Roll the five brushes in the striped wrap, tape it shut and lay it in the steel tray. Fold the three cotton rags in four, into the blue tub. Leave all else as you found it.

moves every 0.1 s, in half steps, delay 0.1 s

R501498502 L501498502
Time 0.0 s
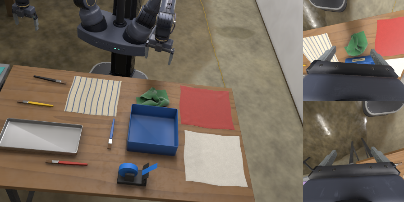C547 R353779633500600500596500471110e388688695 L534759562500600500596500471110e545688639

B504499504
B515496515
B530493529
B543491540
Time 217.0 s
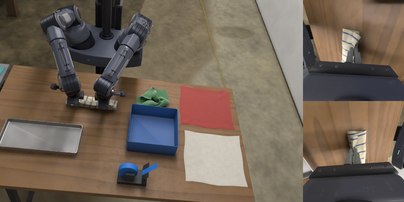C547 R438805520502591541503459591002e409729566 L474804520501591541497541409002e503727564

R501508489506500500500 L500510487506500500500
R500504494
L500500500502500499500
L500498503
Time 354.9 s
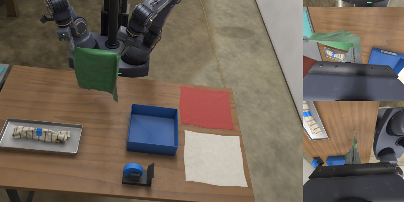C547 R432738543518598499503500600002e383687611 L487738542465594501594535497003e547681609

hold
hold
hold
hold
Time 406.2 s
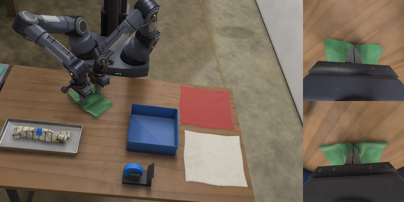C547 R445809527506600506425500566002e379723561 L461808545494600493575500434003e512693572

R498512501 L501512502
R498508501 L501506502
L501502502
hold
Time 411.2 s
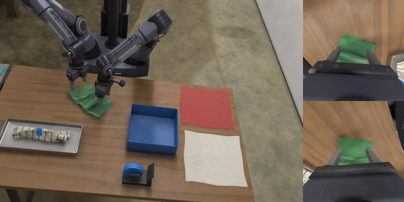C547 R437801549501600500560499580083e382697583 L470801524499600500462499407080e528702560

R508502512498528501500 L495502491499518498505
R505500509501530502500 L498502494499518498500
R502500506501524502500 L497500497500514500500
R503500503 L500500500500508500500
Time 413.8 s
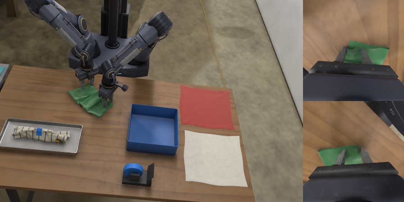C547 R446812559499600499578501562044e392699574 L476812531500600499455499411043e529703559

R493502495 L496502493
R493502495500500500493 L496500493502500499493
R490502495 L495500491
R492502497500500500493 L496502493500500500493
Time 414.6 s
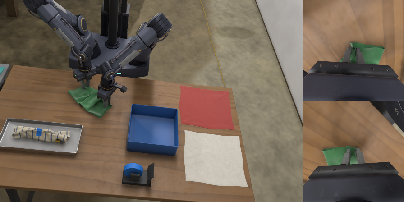C547 R443812557500600500578500562017e389699576 L475812528500600499455500411015e529704558

R501468502 L498468501
R501464502500500500497 L501464502500500500497
R500464500 L501464502
R498474501500500500497 L501472502
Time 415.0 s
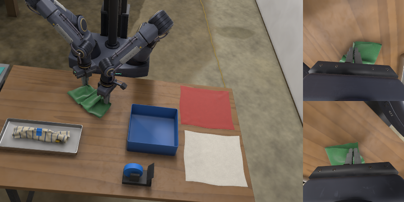C547 R443805557500600500578500562004e388696581 L474805528500600500455500411004e530701561

R500482503 L500482500
R501490502 L501490502500500500497
R501496502
hold
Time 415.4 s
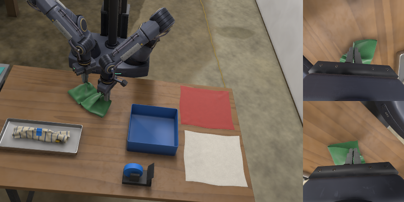C547 R443802557500600500578500562003e388695583 L475801528500600500455500411004e531700562

hold
hold
L500508503e502508490
L500518503
L501526502
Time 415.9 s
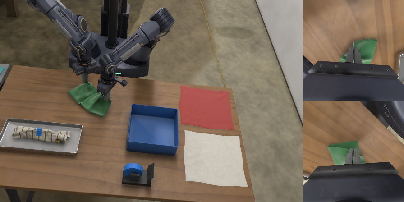C547 R443802557500600500578500562003e388694583 L474803529500600500455500411004e531701561

L501530504
L502528506
L502520506500500500514
L504510507500500500506
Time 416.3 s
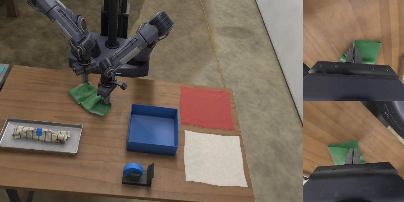C547 R443802557500600500578500562003e388694583 L475809529500600500455500411004e530703559

L504502507500500500516
L505498509
L505498512500500500505
L510498518
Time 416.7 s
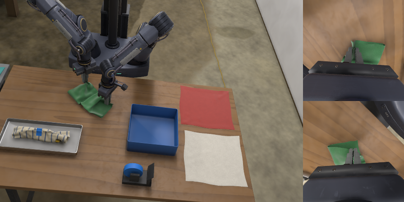C547 R443802557500600500578500562003e388694583 L476810531500600500455500411011e530703559

L512498524
L515498530
L516498534
L515498530
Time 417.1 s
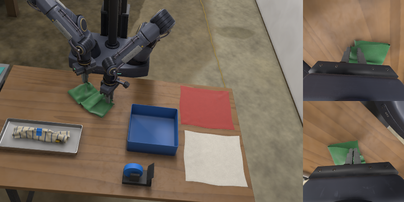C547 R443802557500600500578500562003e388694583 L478810536500600500455500411021e532700563

L510496518500500500507
L501478502
L494460490500500500513
L489452483
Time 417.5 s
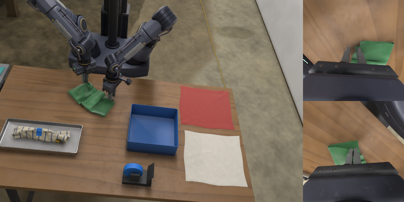C547 R443802557500600500578500562003e388694583 L479805538500600500455500411034e534698565

L490454482
L494470490
hold
hold
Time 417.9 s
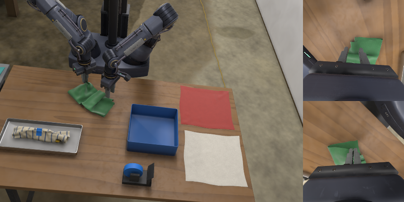C547 R443802557500600500578500562003e388694583 L478799535500600500455500411034e534697567

hold
hold
L504512507500500500497
L508524512500500500494
L507532515
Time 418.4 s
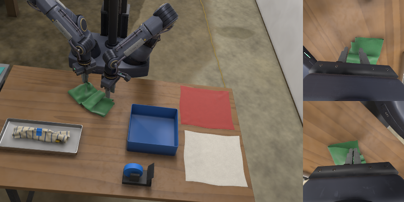C547 R443802557500600500578500562003e388694583 L478802536500600500455500411028e534697566

L506534513
L502530509
L502524506
L501520502
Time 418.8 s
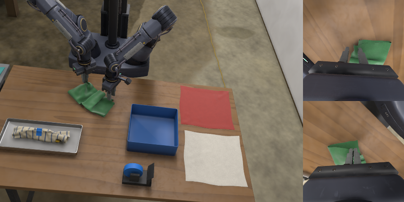C547 R443802557500600500578500562003e388694583 L479809538500600500455500411028e533699564

L500516500
L500512500
L501508502500500500493
L500502500
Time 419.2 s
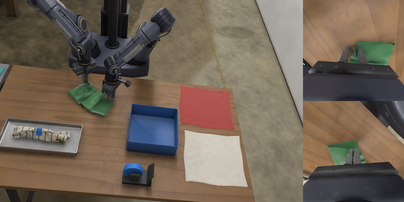C547 R443802557500600500578500562003e388694583 L479812538500600500455500411028e532700562

L499500498
L496498495
L496498493
L496498493498500501493
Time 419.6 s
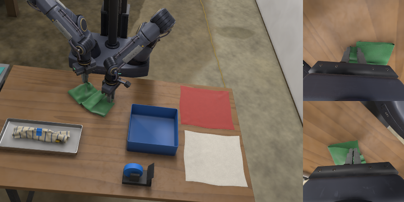C547 R443802557500600500578500562003e388694583 L479812537500600500455500411021e531701562

L498500494
L498500494500500500494
hold
L500498500500500500497
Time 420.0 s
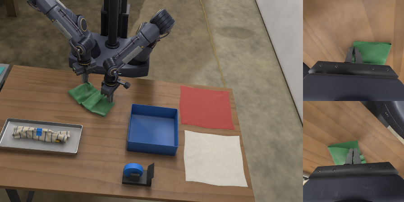C547 R443802557500600500578500562003e388694583 L478812535500600500455500411006e531701561

hold
L498494501
L499488498
L497480497500500500497
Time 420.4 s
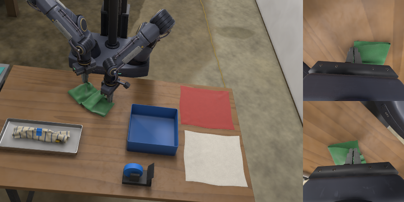C547 R443802557500600500578500562003e388694583 L478810535500600500455500411003e531701561

L497474497
L497470497
L497472497
L497478497
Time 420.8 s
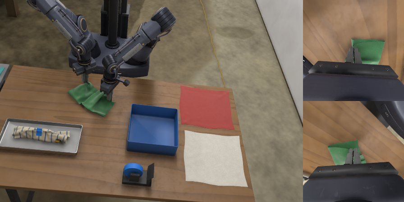C547 R443802557500600500578500562003e388694583 L477805534500600500455500411002e533699563

L499484498
L500490500
hold
hold
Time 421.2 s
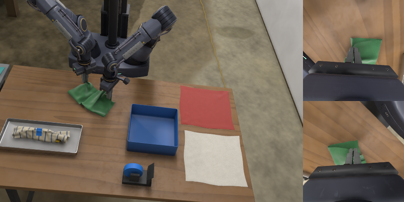C547 R443802557500600500578500562003e388694583 L477803534500600500455500411002e533699564

hold
R493492501497488497500 L503492495500506503500
R487484500495478497500 L505482488501510504500
R480472501495476497500 L506468482502512506500
R473464499496474495500 L509460477504512505500
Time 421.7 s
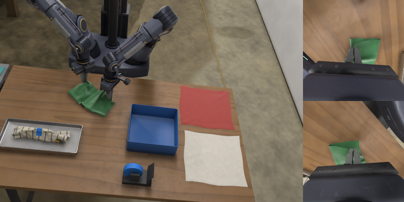C547 R440798557502600498570500572003e385692589 L478799531497600501449500414002e536699565

R472458501496474495500 L512452474504512505500
R473452499496476495500 L512448474502512506500
R479446497497484497500 L509444477501506504500
R482440491499492498500 L509440477503500503500
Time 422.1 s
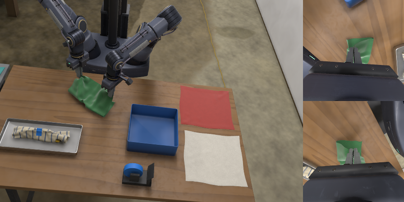C547 R435790557506600496558500582003e383688605 L480790526494600503443499418002e540698567

R485434489499496498500 L507432478503498503500
R487428488497496497500 L507428481501496502500
R491426489497496497500 L508428485501496502500
R494430492 L509430492501498502500
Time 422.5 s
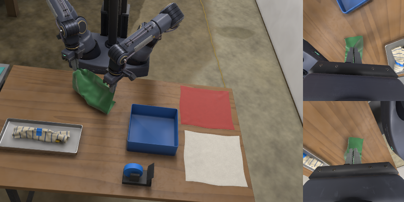C547 R432775554508600494555500584003e388684617 L481775521492600505445500416002e541696570

R499430498500498500500 L510430499501498502500
R504432505 L511430507
R508432509500498500500 L512432511
R509432511 L512432514500498500500
